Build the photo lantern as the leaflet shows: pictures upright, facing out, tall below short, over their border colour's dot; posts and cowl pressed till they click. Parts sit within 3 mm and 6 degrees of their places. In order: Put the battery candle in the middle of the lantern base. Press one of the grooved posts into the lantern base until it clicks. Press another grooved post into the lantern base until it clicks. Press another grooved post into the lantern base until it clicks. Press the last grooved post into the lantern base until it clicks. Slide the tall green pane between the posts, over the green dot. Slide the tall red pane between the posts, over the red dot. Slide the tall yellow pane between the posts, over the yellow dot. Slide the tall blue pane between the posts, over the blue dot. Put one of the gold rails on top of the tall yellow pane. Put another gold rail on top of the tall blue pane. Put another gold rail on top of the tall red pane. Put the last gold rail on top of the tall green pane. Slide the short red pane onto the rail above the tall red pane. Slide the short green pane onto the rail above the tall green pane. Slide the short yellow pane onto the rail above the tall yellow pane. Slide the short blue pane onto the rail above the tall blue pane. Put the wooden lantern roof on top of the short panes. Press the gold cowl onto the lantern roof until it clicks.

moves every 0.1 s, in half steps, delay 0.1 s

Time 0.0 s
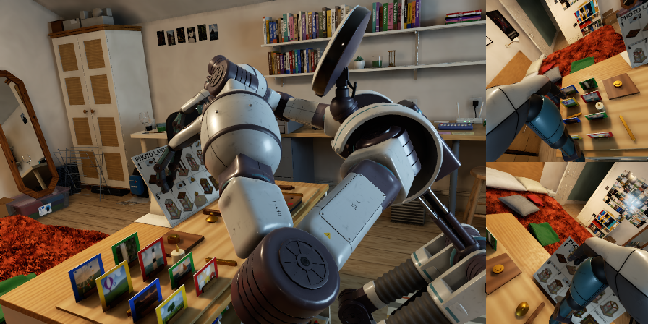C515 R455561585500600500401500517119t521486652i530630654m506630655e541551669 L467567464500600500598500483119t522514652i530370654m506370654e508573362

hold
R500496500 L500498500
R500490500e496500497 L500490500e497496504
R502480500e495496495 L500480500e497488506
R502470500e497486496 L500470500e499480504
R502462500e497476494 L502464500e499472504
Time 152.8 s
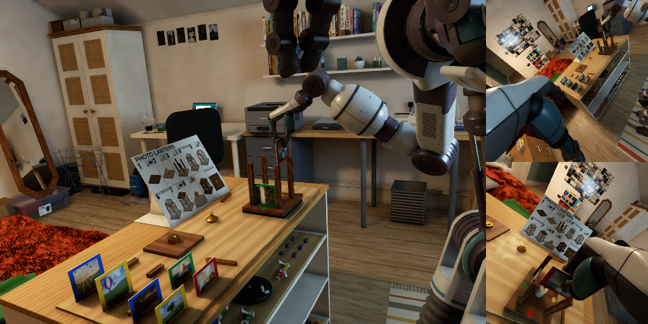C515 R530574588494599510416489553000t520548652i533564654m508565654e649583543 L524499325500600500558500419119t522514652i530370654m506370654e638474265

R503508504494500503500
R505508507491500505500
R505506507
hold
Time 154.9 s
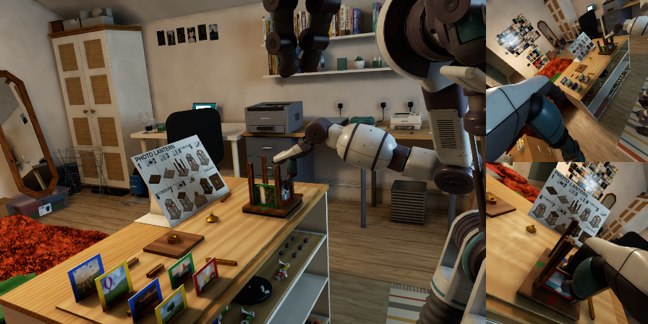C515 R530616589491599506416489554000t520547652i533564654m508565654e655592522 L524499325500600500558500419119t522514652i530370654m506370654e638474265

R500502500
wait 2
Rt501510497i499494498m500496498
R500498500t500499500i500499500m500499500
Ri500501500m500501500
hold
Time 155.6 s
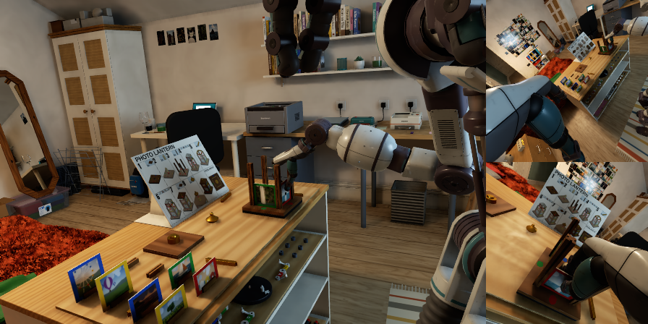C515 R530616589491599506416489553000t520545653i533564655m509565654e656592521 L524499325500600500558500419119t522514652i530370654m506370654e638474265

Rt500500499i500501500m500501500
Ri500501500m500501500
Rt500496500i500506500m500506500
R500498500t501491501i500512500m500510500
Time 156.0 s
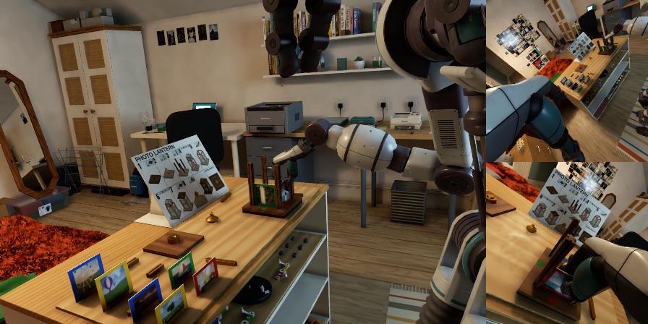C515 R530616589491599506416489553002t520545652i533566655m509567654e656592521 L524499325500600500558500419119t522514652i530370654m506370654e638474265

R500484500t501491501i500512500m500511500
R500466500t501495500i501508500
R500438500t500499500
R500416500t500501500
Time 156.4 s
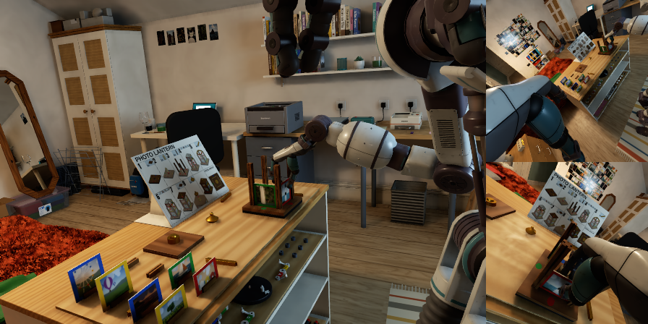C515 R530612589491599506416489553022t521536653i533579654m509579654e655592523 L524499325500600500558500419119t522514652i530370654m506370654e638474265

R500398500e484488542
R498394498
R493400493
R484412486
